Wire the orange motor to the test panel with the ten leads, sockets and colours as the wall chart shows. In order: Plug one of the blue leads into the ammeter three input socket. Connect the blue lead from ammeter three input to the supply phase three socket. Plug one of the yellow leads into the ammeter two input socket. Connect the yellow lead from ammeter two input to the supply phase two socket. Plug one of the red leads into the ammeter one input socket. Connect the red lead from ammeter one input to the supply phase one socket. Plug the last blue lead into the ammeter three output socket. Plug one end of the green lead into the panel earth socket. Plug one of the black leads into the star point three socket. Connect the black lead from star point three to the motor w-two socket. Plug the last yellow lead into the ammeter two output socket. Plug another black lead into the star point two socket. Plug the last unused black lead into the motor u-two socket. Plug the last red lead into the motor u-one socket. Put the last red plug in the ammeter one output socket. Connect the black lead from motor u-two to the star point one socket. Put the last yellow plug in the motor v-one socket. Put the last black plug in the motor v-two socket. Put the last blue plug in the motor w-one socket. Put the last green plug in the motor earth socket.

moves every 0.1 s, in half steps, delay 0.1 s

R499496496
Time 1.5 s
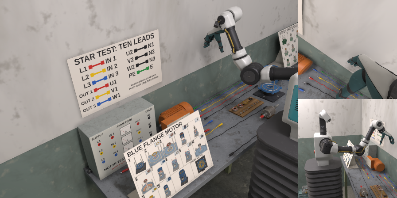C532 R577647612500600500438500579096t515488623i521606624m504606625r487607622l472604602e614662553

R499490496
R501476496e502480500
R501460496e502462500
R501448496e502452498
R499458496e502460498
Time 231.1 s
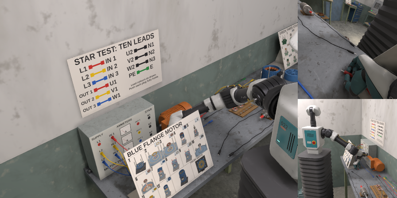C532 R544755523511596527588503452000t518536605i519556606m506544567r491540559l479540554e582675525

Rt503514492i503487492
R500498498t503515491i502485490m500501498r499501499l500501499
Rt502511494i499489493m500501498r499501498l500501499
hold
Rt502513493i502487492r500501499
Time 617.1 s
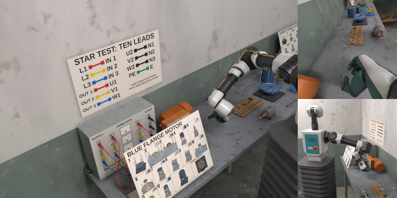C532 R570734568447571546581526553010t518529606i518565608m507544574r490540566l479539560e619651574

R529496526516510501500
R518498514510506500500
R507498506504504501500
hold
R498496498
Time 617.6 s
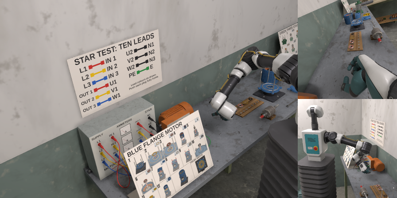C532 R576734573449565556584523550010t518529606i518565608m507544574r490540566l479539560e621651574

hold
hold
hold
hold
hold
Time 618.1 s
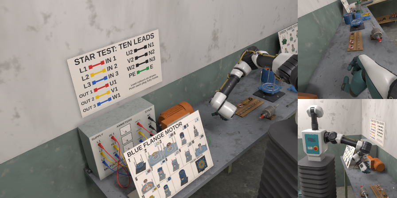C532 R576734573449565556584523550010t518529606i518565608m507544574r490540566l479539560e620650574

hold
hold
hold
hold
hold
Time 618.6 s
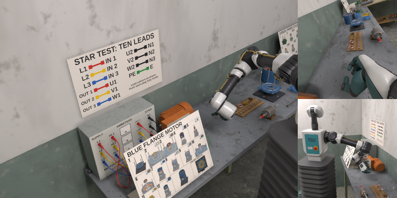C532 R576734573449566556584523550010t518529606i518565608m507544574r490540566l479539560e620650574

done
